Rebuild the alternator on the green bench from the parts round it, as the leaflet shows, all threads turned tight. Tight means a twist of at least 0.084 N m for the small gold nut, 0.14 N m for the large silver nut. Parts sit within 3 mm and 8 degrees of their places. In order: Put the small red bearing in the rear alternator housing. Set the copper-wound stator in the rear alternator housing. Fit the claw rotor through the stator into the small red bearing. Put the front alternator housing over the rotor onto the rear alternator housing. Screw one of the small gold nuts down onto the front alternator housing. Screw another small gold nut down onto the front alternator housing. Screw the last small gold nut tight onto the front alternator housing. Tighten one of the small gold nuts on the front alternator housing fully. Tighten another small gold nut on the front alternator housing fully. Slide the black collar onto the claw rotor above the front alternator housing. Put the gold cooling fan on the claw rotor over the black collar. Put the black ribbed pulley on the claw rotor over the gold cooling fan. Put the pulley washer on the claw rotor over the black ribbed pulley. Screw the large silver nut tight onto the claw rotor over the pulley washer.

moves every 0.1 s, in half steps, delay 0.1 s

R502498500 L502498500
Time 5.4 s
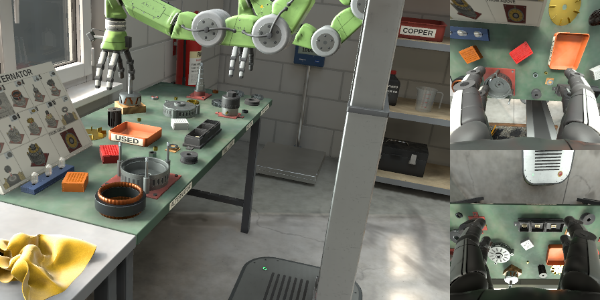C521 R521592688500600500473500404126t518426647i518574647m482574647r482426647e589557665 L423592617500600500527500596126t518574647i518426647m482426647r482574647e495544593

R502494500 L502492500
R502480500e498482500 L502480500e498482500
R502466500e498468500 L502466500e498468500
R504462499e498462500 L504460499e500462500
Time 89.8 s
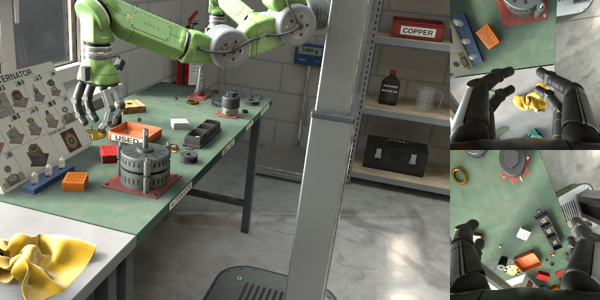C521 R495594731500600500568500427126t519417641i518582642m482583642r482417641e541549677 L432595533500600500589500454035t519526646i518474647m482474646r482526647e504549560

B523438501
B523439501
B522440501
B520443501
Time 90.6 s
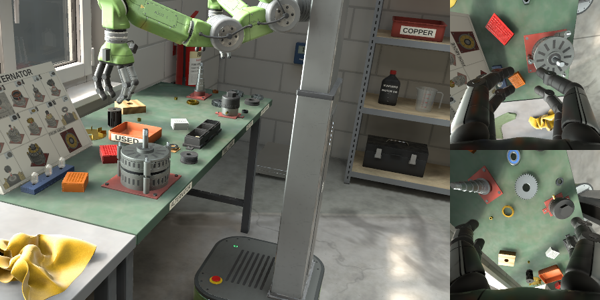C521 R492595786500600499569500427126t519417641i518582642m482583642r482417641e538549728 L430594587500600500589500455035t519526646i518474647m482474646r482526647e502549612

B510472501
B507479500
B504487500
hold
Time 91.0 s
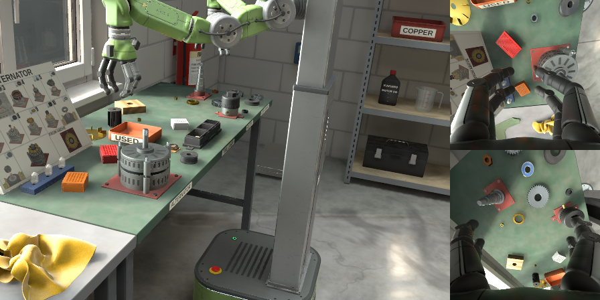C521 R491595797500600500569500427126t519417641i518582642m482583642r482417641e538549738 L430594599500600500589500455035t519526646i518474647m482474646r482526647e502549622

hold
hold
hold
hold
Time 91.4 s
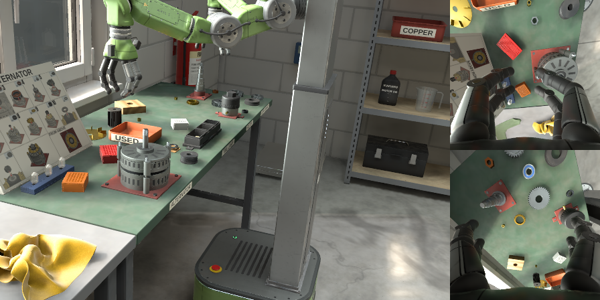C521 R491594797500600500569500427126t519417641i518582642m482583642r482417641e538549739 L430595598500600500589500455035t519526646i518474647m482474646r482526647e502549622

hold
hold
hold
hold
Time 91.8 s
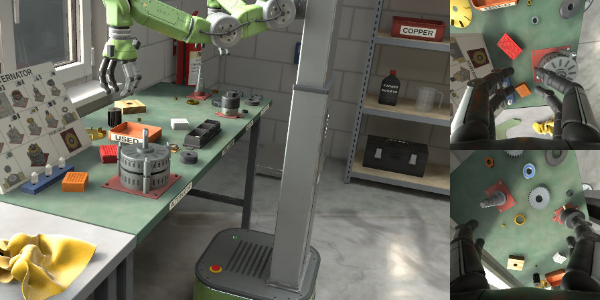C521 R491595798500600500569500427126t519417641i518582642m482583642r482417641e538549739 L430595599500600500589500455035t519526646i518474647m482474646r482526647e502549622

hold
L502504508500498500500t500498500i500501500m500501500r500499500
L501510524500494500500t500492498i500512497m500512497r500487497
L501516545500488500500t500498500i500502500m500502500r500497500
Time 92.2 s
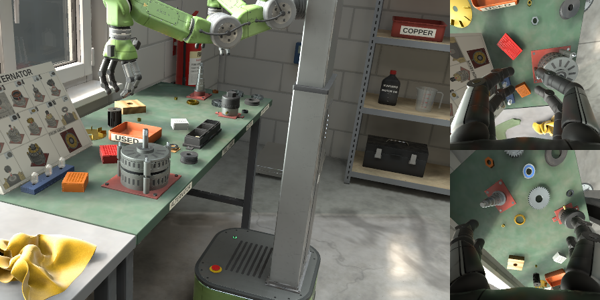C521 R491594797500600500569500427126t519417641i518582642m482583642r482417641e538549739 L430595600500600500590500456034t519525646i518475646m482475646r482525647e502550623

L501524563500482500500t500495499i500508498m500508498r500491498
L501530577500476500500t500485495i500520493m500520493r500480492
L501534587500474500500t500497499i500504499m500504499r500496499
L500538592502474500500t500504502i500494503m500494503r500507503
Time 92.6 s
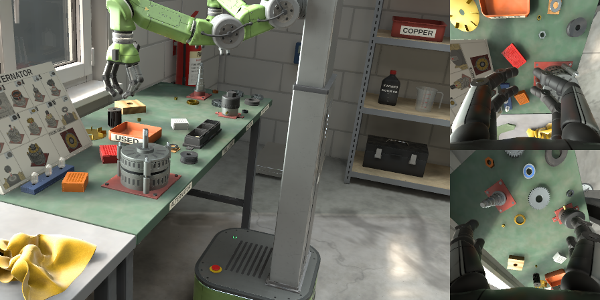C521 R491594797500600500569500427126t519417641i518582642m482583642r482417641e538549739 L430601615500600499595500470007t519513643i518490643m482490642r482510642e505551626

L502538591502474500500i500487505m500487505r500514505
L500538592502474502500
L500536592502474502500
L500536590500474502500t500501500
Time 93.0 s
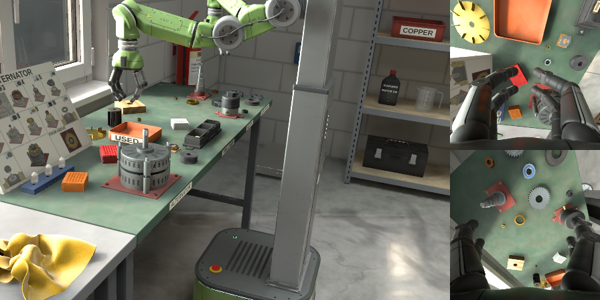C521 R491594797500600500569500427126t519417641i518582642m482583642r482417641e538549739 L430610636500600500599500490025t519521647i518480647m482479647r482521647e506552630

L500536592500474502500
L500538592502474500500e484510520
Re498500500 L500538590502472500500e478512523
L500536592502472502500
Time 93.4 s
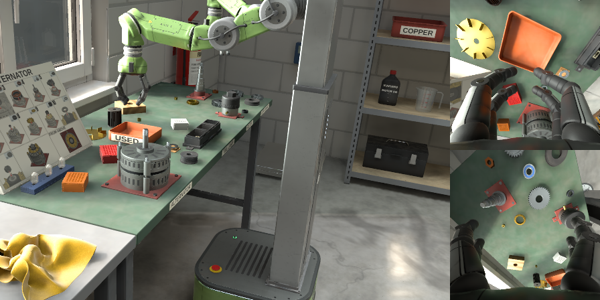C521 R491595797500600500569500427126t519417641i518582642m482583642r482417641e538549739 L430619656500600499599500510026t519521647i518479647m482479647r482521647e502554635

L500536592502474502500
L500536590502474502500
L500536590502474502500
L500536590502474500500
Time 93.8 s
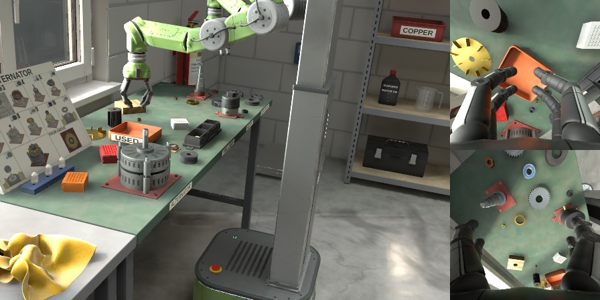C521 R491594797500600500569500427126t519417641i518582642m482583642r482417641e538549739 L430627677500600499595500531026t519521647i518479647m482479647r482521647e496555642

L498538590502474500500
L497542588502474502500
L499544586502474502500
L501540575502478502500
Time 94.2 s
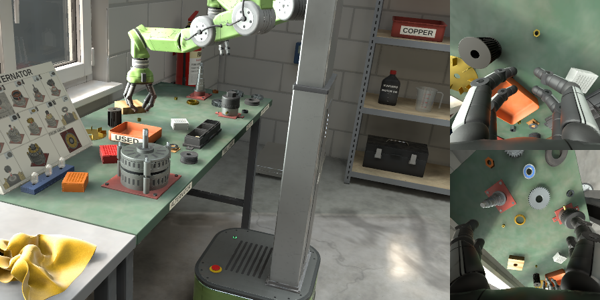C521 R491595798500600500569500427126t519417641i518582642m482583642r482417641e538549739 L430637697500600499587500549026t519522647i518479647m482479647r482521647e488554654

L500534561502482502500
L498524541502488502500
L499514525502494502500
hold
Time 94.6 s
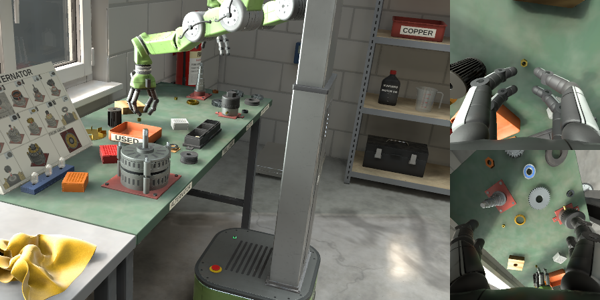C521 R491595798500600500569500427126t519417641i518582642m482583642r482417641e538549739 L429643710500600499581500559026t519522647i518479647m482479647r482521647e483553662

L502500500
hold
hold
L500498498500498500500
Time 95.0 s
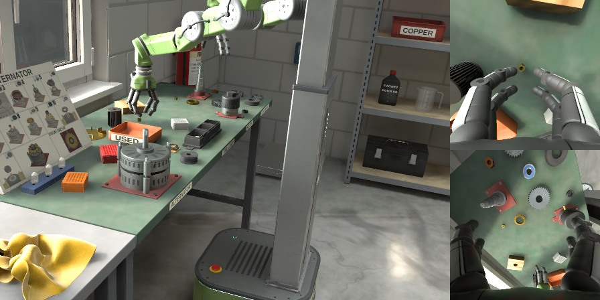C521 R491594797500600500569500427126t519417641i518582642m482583642r482417641e538549739 L430644710500600500580500560026t519522647i518479647m482479647r482521647e483553662

hold
L501500496500500500500
L501504494500502500500
L498512490
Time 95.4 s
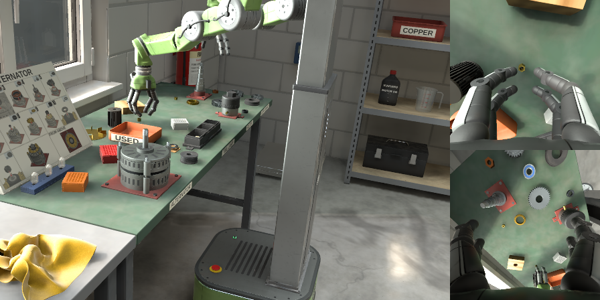C521 R491595798500600500569500427126t519417641i518582642m482583642r482417641e538549739 L429644710500600500580500560026t519522647i518479647m482479647r482521647e483553662

L498518490500502500500
L498522492502502500500
L499522494
L499518496
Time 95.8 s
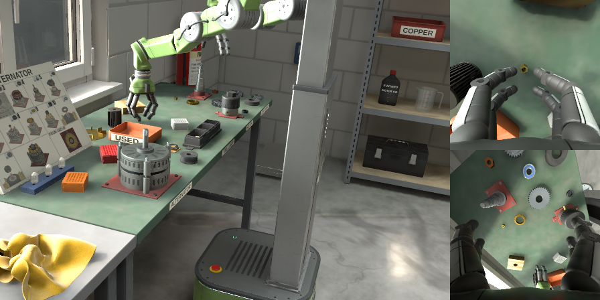C521 R491595798500600500569500427126t519417641i518582642m482583642r482417641e538549739 L429649709500600500581500559026t519522647i518479647m482479647r482521647e481554663

L501510496
L501504496
L502500498
Li500499500
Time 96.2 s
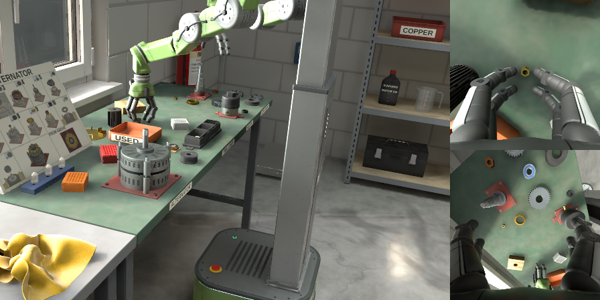C521 R491595798500600500569500427126t519417641i518582642m482583642r482417641e538549739 L428651708500600500581500559026t519522647i518479647m482479647r482521647e481554663

Lm500499500
hold
Lt500495500i500505500m500505500r500495500
L502500498
Lt500495500r500495500
Lt500495500i500505500m500505500r500495500
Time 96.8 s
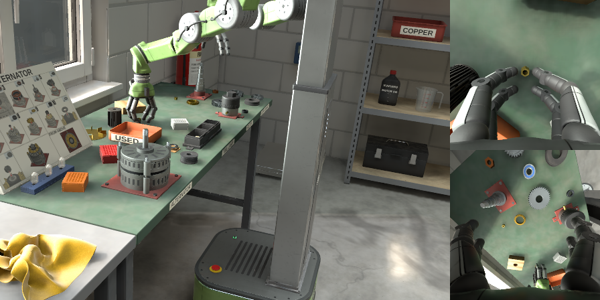C521 R491595798500600500569500427126t519417641i518582642m482583642r482417641e538549739 L429651708500600500581500559019t519517647i518482647m482482647r482518647e481554663

Lt500495500i500505500m500505500r500495500
Lt500495500i500505500m500505500r500495500
Lt500495500i500505500m500505500r500495500
Lt500500499i500501500m500505500r500495500
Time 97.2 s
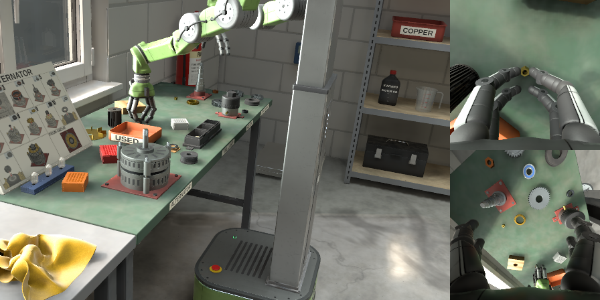C521 R491595798500600500569500427126t519417641i518582642m482583642r482417641e538549739 L428651708500600500581500559011t519513647i518486647m482487647r482513647e481554663

Lm500505500r500495500
Lt500501499i500500499m500505500r500495500
Lm500505500r500495500
Lt500495499i500507498m500505498r500495498
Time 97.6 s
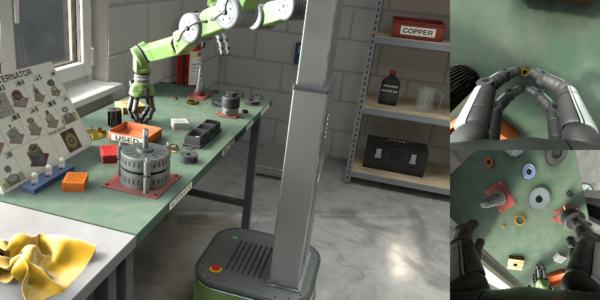C521 R491595798500600500569500427126t519417641i518582642m482583642r482417641e538549739 L428651708500600500581500559012t519514646i518486647m482492647r482507647e481554663

Lt500491497i500514495m500511494r500489494
Lt500488495i500518492m500515491r500485491
L502498498i500517493m500514492
L502492498t500488495i500517493m500514493
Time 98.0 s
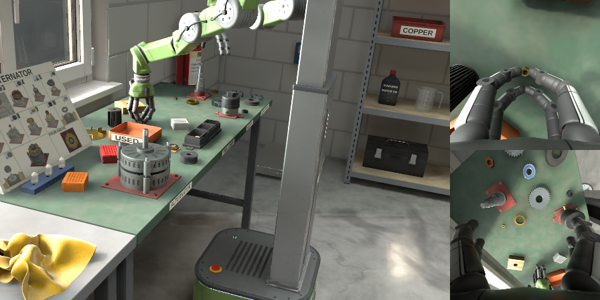C521 R491595798500600500569500427126t519417641i518582642m482583642r482417641e538549739 L429651708500600500581500559008t519512646i518488646m482495645r482505645e481554663

L502482491498498500500r500486493
L502470479498494500500
L503458463500486500500
L507446444502478500500
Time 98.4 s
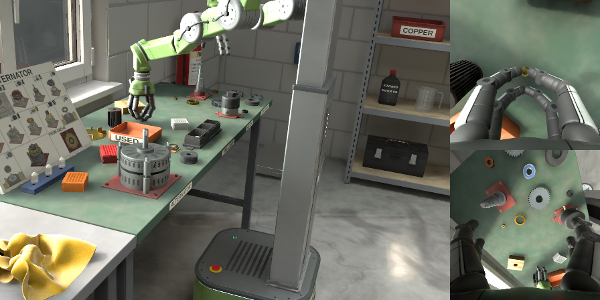C521 R491595798500600500569500427126t519417641i518582642m482583642r482417641e538549739 L429646706500600499579500562008t519512646i518488646m482495645r482505645e484554659

L508446427500470500500
L507450415500464500500e538500445
L508460407500462498500e538506445
L508470400500460498500
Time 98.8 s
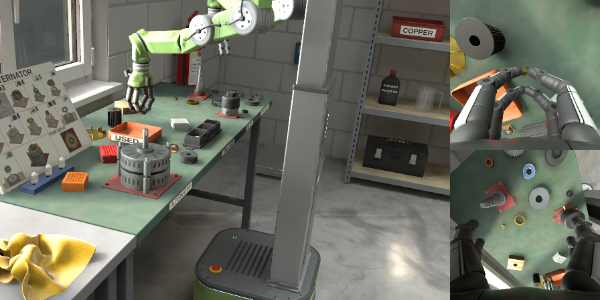C521 R491594797500600500569500427126t519417641i518582642m482583642r482417641e538548739 L430635689500600501562500578008t519512646i518488646m482495645r482505645e494554646

L510478398498458498500
L510482398498458498500
L510484396498456500500
L510484396498456500500
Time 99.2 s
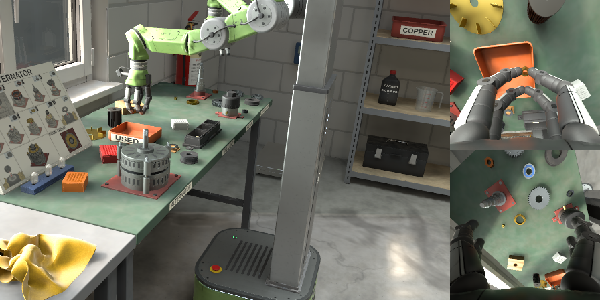C521 R491595797500600500569500427126t519417641i518582642m482583642r482417641e538548739 L432630667500600500535499594008t519512646i518488646m482495645r482505645e502554636

L510484396498458500500
L510484396500458498500
L510484396500458498500
L510484396498456500500
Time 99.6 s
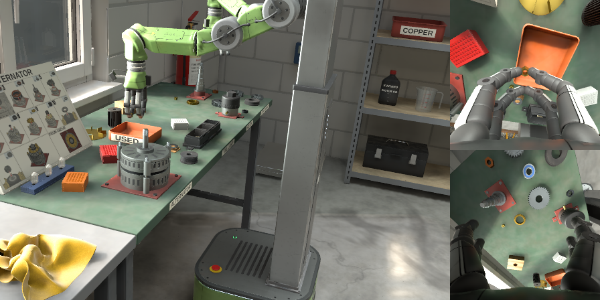C521 R491594797500600500569500427126t519417641i518582642m482583642r482417641e538548739 L433627645500600501503499600008t519512646i518488646m482495645r482505645e509552630

L510486396498456500500e516506487
L510486396498458498500e510508488
L508484396498458498500e502500487
L508482396498458500500e498494488
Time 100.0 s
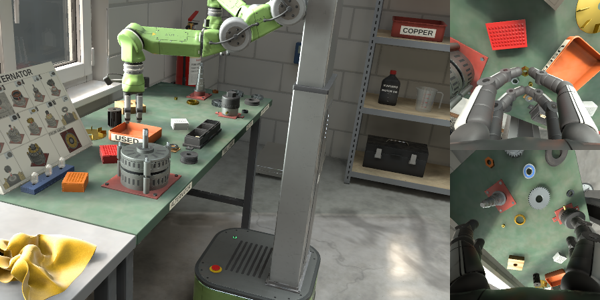C521 R491594797500600500569500427126t519417641i518582642m482583642r482417641e538549739 L435624622501600501470499595008t519512646i518488646m482495645r482505645e511552627

L510484396498458500500e493494485
L508484396498456500500e486494482
L507486403498460500500e482496481
L509492414498466498500e482496481
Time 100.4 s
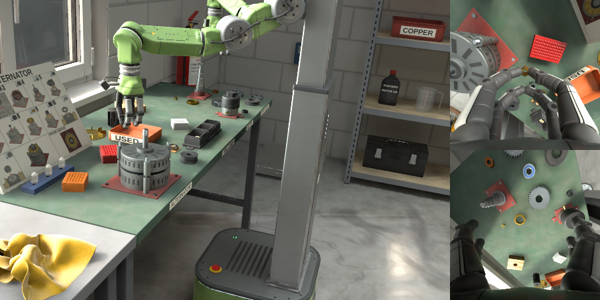C521 R491594797500600500569500427126t519417641i518582642m482583642r482417641e538549739 L436620600500600501441499581008t519512646i518488646m482495645r482505645e509551623

L507494431498472498500e484496483
L505494454498480500500e489498488
L503496475498490500500e494500493
Le498500498
